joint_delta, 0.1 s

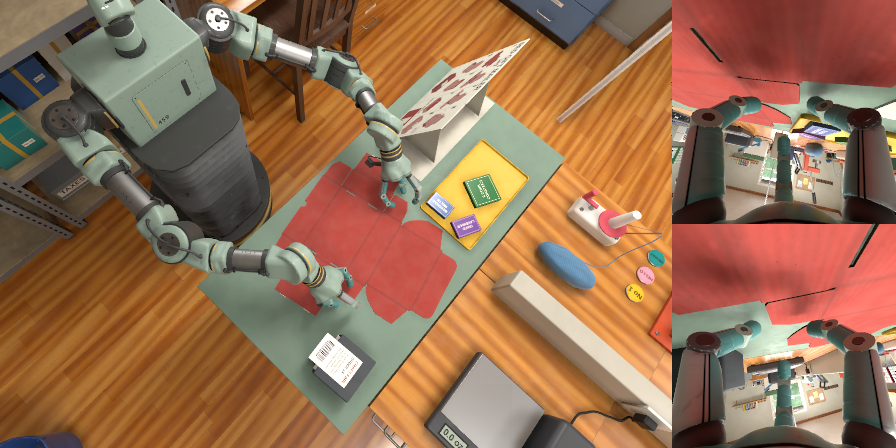R joints 81 7 -66 49 -144 73 135, 785 -30 898, 60 23 -77, 28 83 47, 60, tips 0 -38 147, 32 19 147, -33 19 146. L joints 65 41 -47 83 -152 87 132, 711 304 897, 64 -12 -76, -44 76 -49, 60, tips 0 38 147, 33 -19 146, -33 -19 147. Torso joints 266. Base. Camera 762 -199 1919, -13 28 -95, 73 68 10

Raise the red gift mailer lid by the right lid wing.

R491498501496498489502501t500500500i501500499m500500500 L489499503498497489502501t500500500i501500501m500500500 B500500500
